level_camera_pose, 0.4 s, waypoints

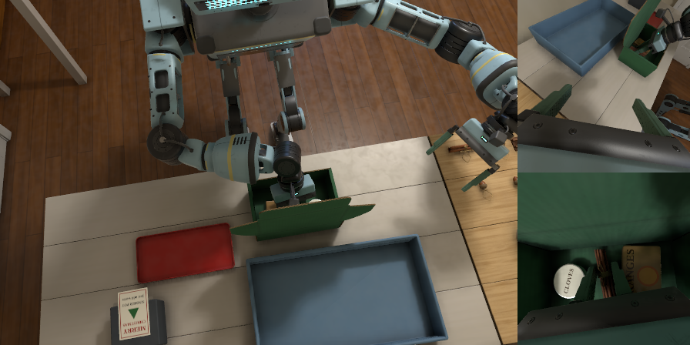R 68 1085 290, 15 87 -47, -95 0 -30, 28. L 436 918 361, -59 69 -42, -58 0 82, 110. Base. Camera 1104, -4 93 36, 100 4 0
R517771322515587453405500470028 L609730340441569458442500582110 B500500500

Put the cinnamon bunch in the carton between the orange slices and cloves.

R517768323515587453405500470028 L608730340
